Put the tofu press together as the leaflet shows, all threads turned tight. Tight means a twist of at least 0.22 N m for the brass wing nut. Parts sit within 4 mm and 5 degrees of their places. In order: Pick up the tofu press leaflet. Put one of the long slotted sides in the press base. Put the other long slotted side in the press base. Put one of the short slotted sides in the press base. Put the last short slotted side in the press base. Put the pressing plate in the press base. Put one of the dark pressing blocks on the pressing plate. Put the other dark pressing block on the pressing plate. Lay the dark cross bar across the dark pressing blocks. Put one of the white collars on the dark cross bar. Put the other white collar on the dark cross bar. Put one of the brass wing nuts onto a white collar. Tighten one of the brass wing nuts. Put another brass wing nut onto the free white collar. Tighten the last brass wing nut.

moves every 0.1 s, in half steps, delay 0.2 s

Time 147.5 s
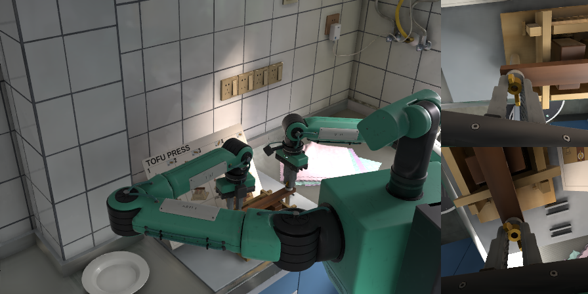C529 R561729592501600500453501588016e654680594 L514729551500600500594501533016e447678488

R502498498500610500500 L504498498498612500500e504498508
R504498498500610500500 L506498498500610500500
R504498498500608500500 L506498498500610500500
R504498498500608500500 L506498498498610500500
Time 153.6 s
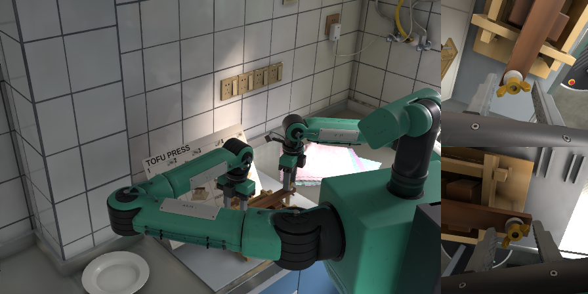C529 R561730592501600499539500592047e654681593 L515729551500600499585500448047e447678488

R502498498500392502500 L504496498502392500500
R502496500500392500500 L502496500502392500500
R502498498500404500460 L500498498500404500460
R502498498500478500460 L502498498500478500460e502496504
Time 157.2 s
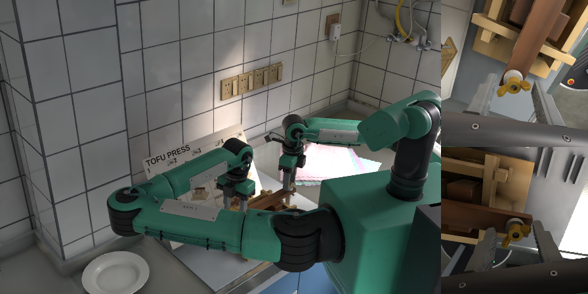C529 R561730591501600499539500592047e653682593 L515729551500600499585500448047e447678488

R502496498500392502500 L504498498502390500500e502496504
R502498498500392502500 L502498498502390500500
R502498498500406500460 L502496498500406500460
R502498500500478500460 L502496500500478500460
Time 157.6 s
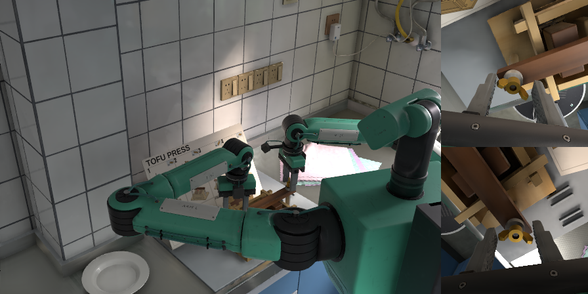C529 R561730591501600499471501596047e654681593 L515729551500600499599500514047e447678488

R502498500500558500460 L502498500500558502460
R502498500500600500476 L502500498500602500476
R502498496500608500500 L504498498498610500500e498496500
R502498496500610500500 L504498498498610500500
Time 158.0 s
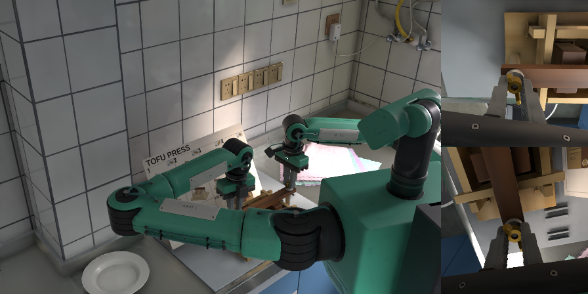C529 R561730591501600500445501584016e654681594 L514729551499600500591501542016e447678488

R502498496500610500500 L504498498500612500500
R502498496500610500500 L506498500500612500500
R502498496500610500500 L506498498498612500500
R502498494500608500500 L506498498498610500500e500500504
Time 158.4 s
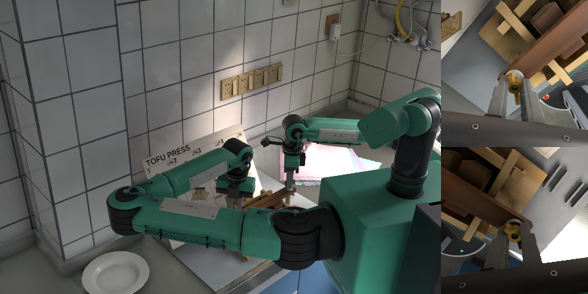C529 R561730592501600500511500599016e654681593 L514729551499600499597501475016e447678488

R502498494500608500500 L506498498500610500500
R502498494500610500500 L506498498500612498500
R502498494500610500500 L506498498498612498500e500498502
R500498494500608500500 L506498498498612500500
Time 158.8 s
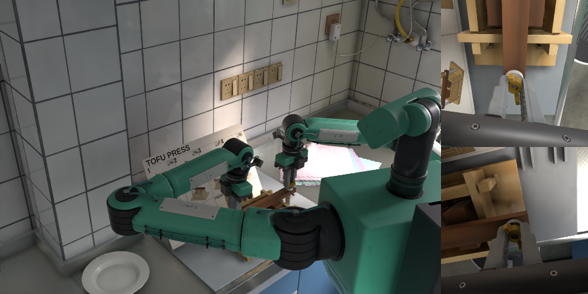C529 R561730592501600499584500555016e654683593 L514729551499600500542500409016e447678488

R500498494500608500500 L506498498498610500500
R500498494500610500500 L506498498498610500500
R500498494500596500500 L506498498498596498500
R500498494500522500500 L506498498498524498500
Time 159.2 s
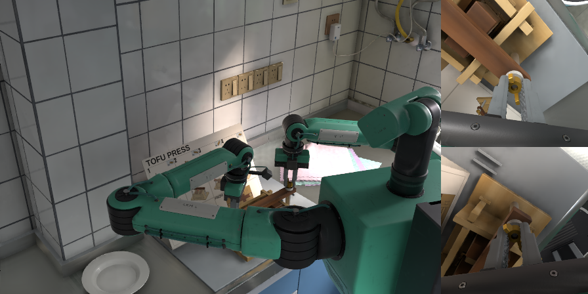C529 R562730592501600500598499480016e654684593 L514729551499600500465499406016e447678488

R498498494500442502531 L506498498500446500531e502494508
R498498494498398502500 L506498498500402500500
R502498496498390500500 L504498498502390500500
R502498500500390500500 L502498498502390500500
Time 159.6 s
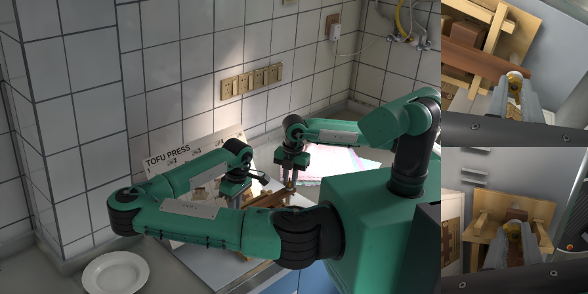C529 R561730592501600500592499460028e653684593 L514729551499600500447499415024e447678488

R502500498500390500500 L502500498502392500500
R502498498500390500500 L502498498500392500500e498498500
R504498498500390502500 L502498498500390500500
R504498498500392502500 L502498500502390500500
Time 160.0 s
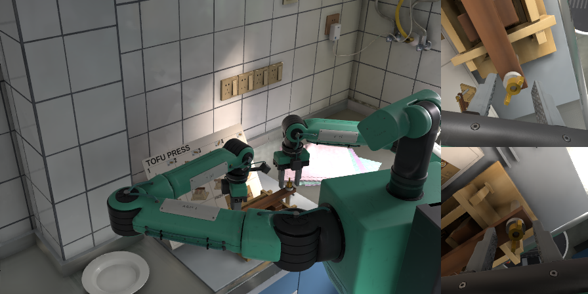C529 R561730591501600499596500528047e653683593 L515729551499600500513500401047e447678488

R502498498500392500500 L504498500502390500500
R500498500500392500500 L502498498502392500500e500500500
R502498498500390500500 L502498498502392500500
R504498498500390502500 L502498498502392500500
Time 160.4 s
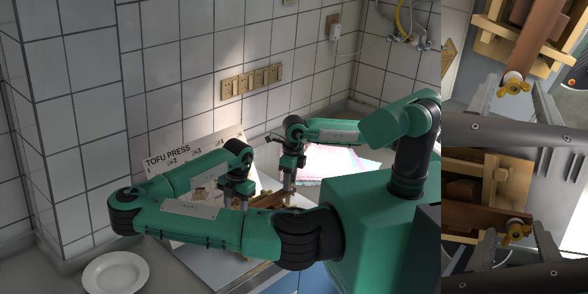C529 R561730591501600499539500592047e653682593 L515729551500600500585500448047e447678488

R504498498500390502500 L504498498500390500500e502496506
R502498500500392500500 L502498498500390500500
R502498498500406500460 L502496500500406502460
R502498498500478500460 L502496500500478500460
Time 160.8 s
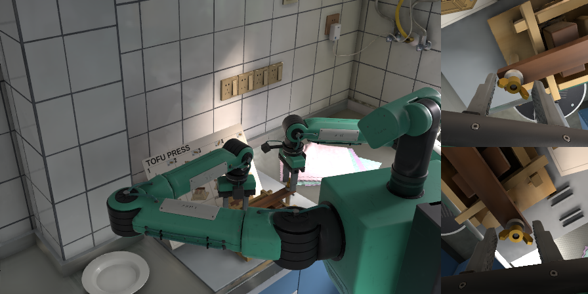C529 R561730591501600499471501596047e654681593 L515729551500600500599500513047e447678488

R502500498500558500460 L502498498500558500461
R502498500500602500500 L504498498500600500500
R502498498500610500500 L504498498500610500500e504498506
R502498496500610500500 L504498498500610500500
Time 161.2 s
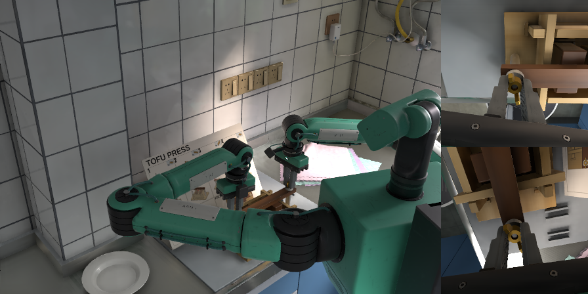C529 R561730591501600500445501583016e654681594 L514729551500600499591501541016e447678488

R502498496500610500500 L504498498500610500500
R502498496500610500500 L504498498498612500500
R502498494500610500500 L506498498498612500500e500498504
R502498494500610500500 L506498498498610500500
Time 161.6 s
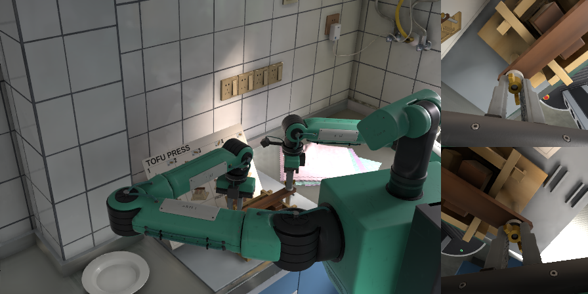C529 R561730592501600499520500598016e654682593 L514729551500600500594500466016e447678487

R502498494500610500500 L506498498500610500500
R502498494500610500500 L506498498500610500500
R500498492500610500500 L506498498498610500500e500500504
R500498492500610500500 L506498498498612500500
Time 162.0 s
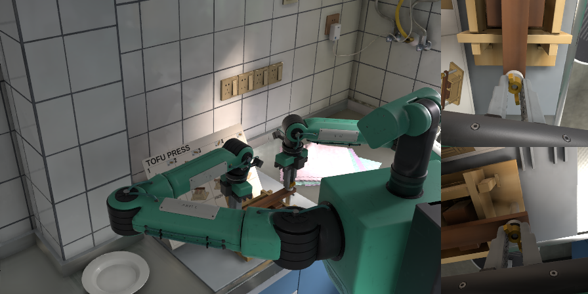C529 R561730592501600499583500555016e654682593 L514729551499600500542500409016e447678488

R500498492500610500500 L506498498498612500500
R500498492500610500500 L506498498498610498500
R498498492500604500500 L506498498498604498500e502496506
R498498492500566502500 L506498498498568500500
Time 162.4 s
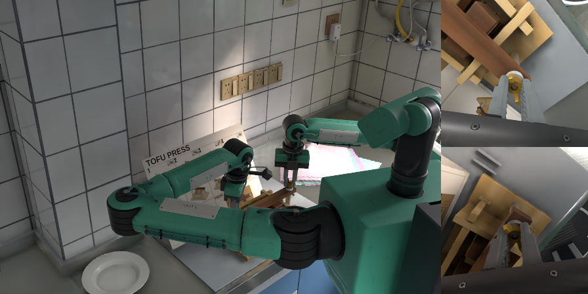C529 R562730592501600500599499490016e654683593 L514729551499600500474500403016e447678488

R498498492498526502500
R498498492498506502500
hold
hold
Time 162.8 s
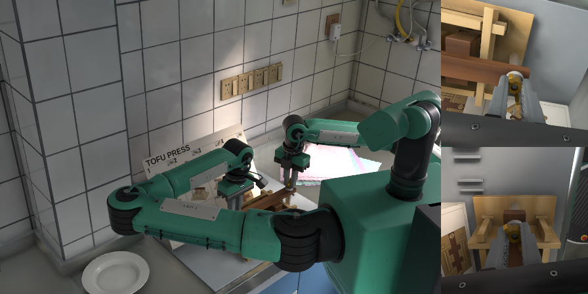C529 R562730592501600500577499436016e654685593 L514729551499600500425499434016e447678487

R496498492498456502500 L506498498500458500500
R496498492498412502531 L506498498500414500531
R496498492498390502500 L506498498502392498500
R498498494498390500500 L506498498502390500500e500500504
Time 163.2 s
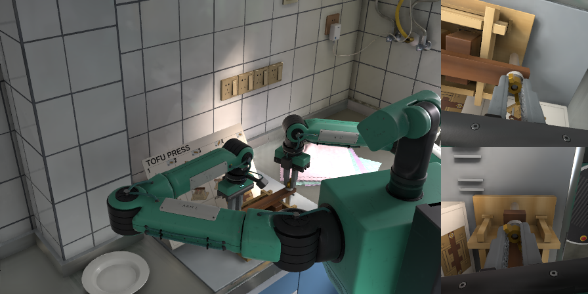C529 R562730592501600500578499437016e654685593 L514729551499600500427499432016e447678488

R502498500500392500500 L502498498500390500500
R504498500500390502500 L502498498500390500500
R504498498500390502500 L502500498502392500500e498498498
R502498498500390500500 L502498498502392500500
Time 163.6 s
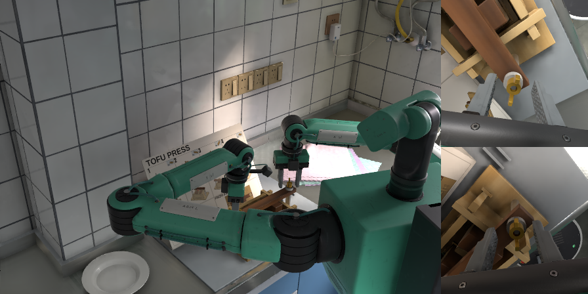C529 R561730591501600499598499519047e653684593 L515729551499600499504499400047e447678488

R502498498500392500500 L502496498502390500500
R502500498500392500500 L502498498500390500500
R502500498500390500500 L504498500500390500500e500500504
R502498498500390500500 L504498500502392500500
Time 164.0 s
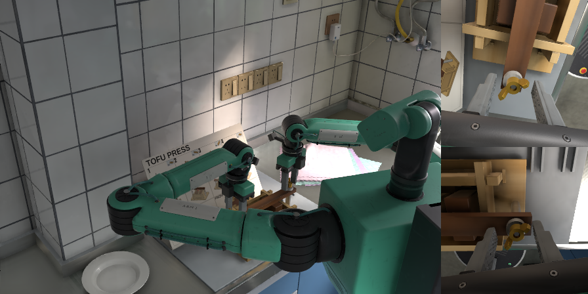C529 R561730591501600500556500583047e653682593 L515729551500600500573500432047e447678487

R502496498500392500500 L502498498502392502500
R502498498500392500500 L502498498500392502500e500496506
R502498498498392500500 L502498498500390500500
R502498498498404500460 L502498500502404500460
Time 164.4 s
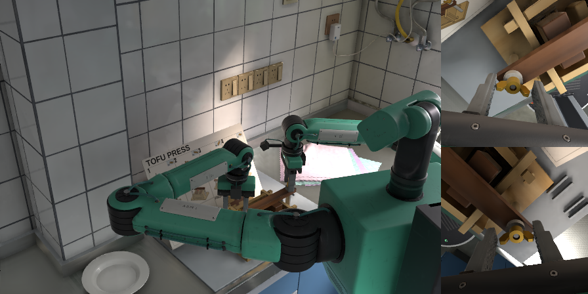C529 R561730591501600500481500598047e653681593 L515729551499600500600501503047e447678488

R502498498500474500460 L502498498502474500460
R502498498500550500466 L502498498500552500466
R504498498500592500500 L504498498498592500500e502496506
R504498498500602500500 L504498498498600500500
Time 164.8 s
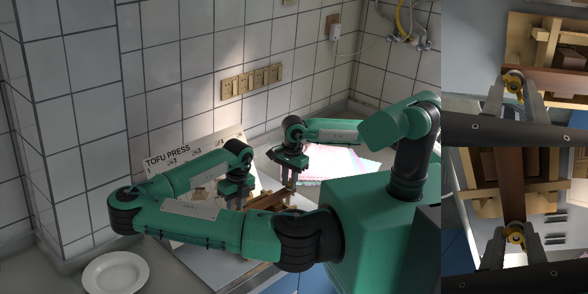C529 R561730591501600499429502571024e653681593 L515729551500600500581501559024e447678488

R504498496500602500500 L504498500500600500500
R504498496500600500500 L504498500500600500500
R504498494500600500500 L504498498500600500500
R504498492500602500500 L504498498500600500500e502498504
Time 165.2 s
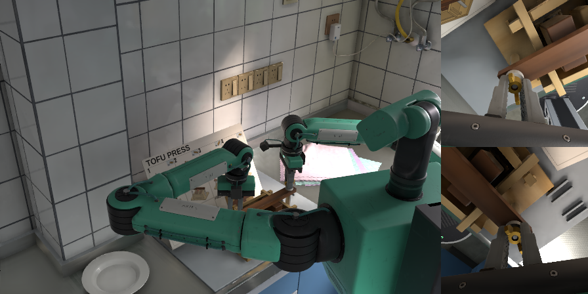C529 R561730591501600499485501599016e653681593 L514729551500600499600500500016e447677488

R504498492500602500500 L506498498498600500500
R502498492500600500500 L506498498498600500500
R502498490500600500500 L506498498500600500500
R500498490500600500500 L506498498500600500500
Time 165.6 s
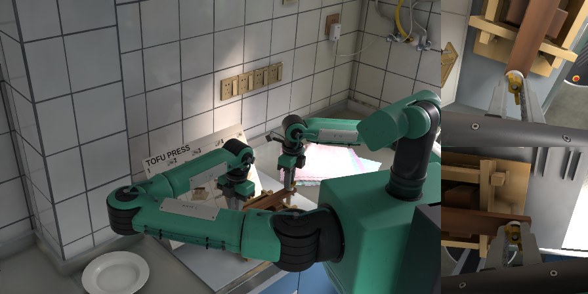C529 R561730592501600500561500579016e654682593 L514729551499600499569500428016e447677488

R498498490500600502500 L506498498498600500500e500498506
R498498490500586502500 L506498498498598498500
R496498488498518502500 L506498498498590498500
R496498488498442502531 L506498498498580498500
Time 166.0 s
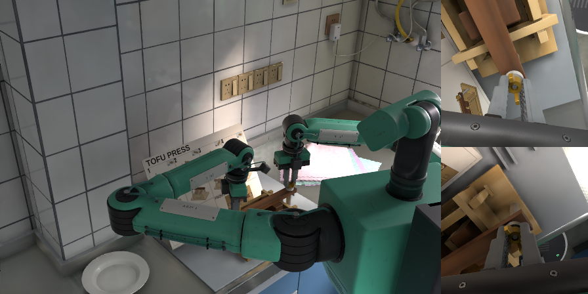C529 R562730592501600500596499528016e654683593 L514729551499600500513500401016e447678488

R496498488498400500500 L506498498498574498500
R498498492498390500500 L506498496500568500500
R502500498498390500500 L504498496500546500500
R504500500498390502500 L504498496498520500500e500494502
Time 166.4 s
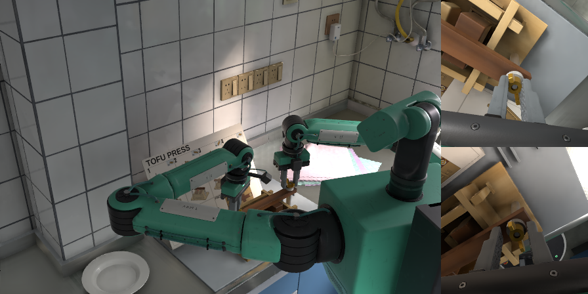C529 R561730591501600500592499540043e653683593 L514729551499600500448499415016e447678488

R502498498500390502500
R502498498500392502500
R502498498500392500500
R504496500500392500500
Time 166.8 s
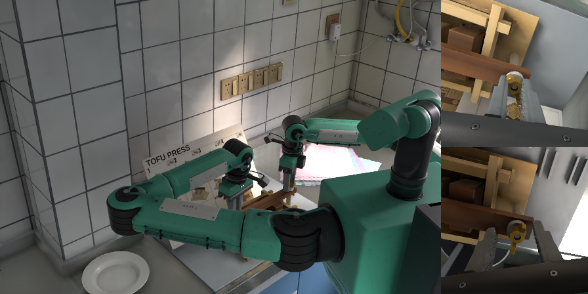C529 R561730591501600499545501590047e653682593 L515729551499600500433500426016e447678487

R502498498500390500500
R502498498500390500500
R502498498500390500500
R504498498500392500500
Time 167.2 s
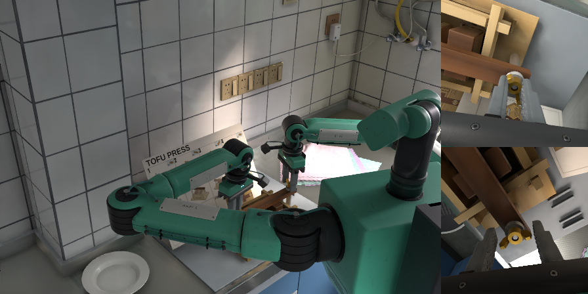C529 R561730591501600499459501591047e653681593 L515729551499600500433500426016e447678488

R504498498500392500500
R502498498500404502460
R502498498500472502460
R502498498500546500460
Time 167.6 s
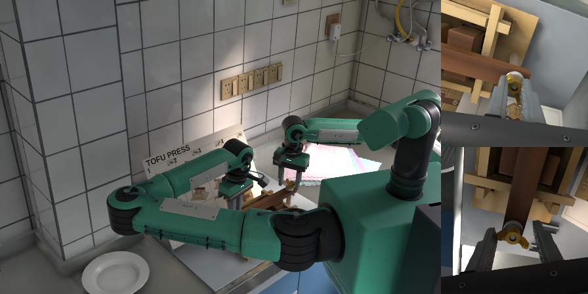C529 R561730591501600500407501536047e653680594 L515729551499600500433500426016e447678488

R500498500500580500478
R498496500500580500500
R498496500500576500500
R500496498500570502500
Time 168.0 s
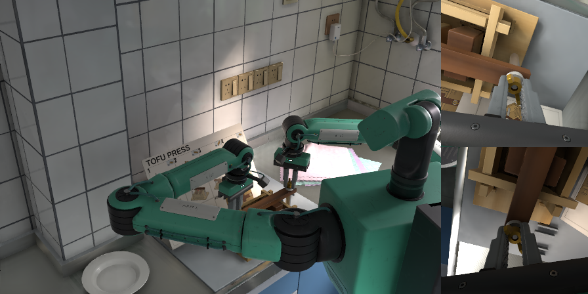C529 R562730591501600499411501546016e654680594 L515729551499600500433499426016e447678488

R500496498500548502500
hold
R500496498500508500500
hold
